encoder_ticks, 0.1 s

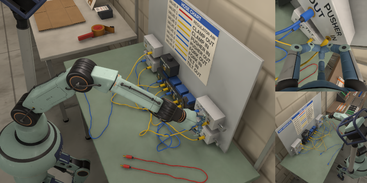R joints 11 35 73 51 28 -6, 741 -57 155, 70 22 -68, 58 -73 37, 1, tips 0 -10 134, 5 3 130, -8 6 135. Torso joints 221. Base. Camera 447 -811 1105, 1 72 -70, 100 -2 0
2173,2444,2882,2630,2366,1976,1,0,-10,134,5,3,130,-8,6,135,221,0,0,2048

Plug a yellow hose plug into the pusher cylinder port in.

2167,2456,2861,2628,2367,1986,0,0,0,127,-3,-1,125,5,-3,124,221,0,0,2048
